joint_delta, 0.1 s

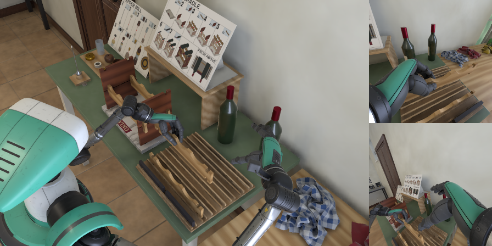R joints 68 56 -9 82 -65 79 -166, 511 -294 1315, -1 85 -52, 88 26 40, 96, tips 15 -12 123, 21 106 124, 4 106 125, -13 107 122, -28 104 102. L joints 35 18 -17 119 43 -81 44, 509 27 1050, 2 -64 -76, -99 11 -11, 7, tips 16 -33 125, 22 -56 126, 4 -54 125, -13 -51 121, -27 -52 109. Torso joints 262. Base. Camera -35 -736 2087, 42 56 -71, 79 -61 0

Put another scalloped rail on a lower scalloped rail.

Rt500500500 L570508539484553441505493t501482494i499510496m500504498r501503499l500500500 B500500500
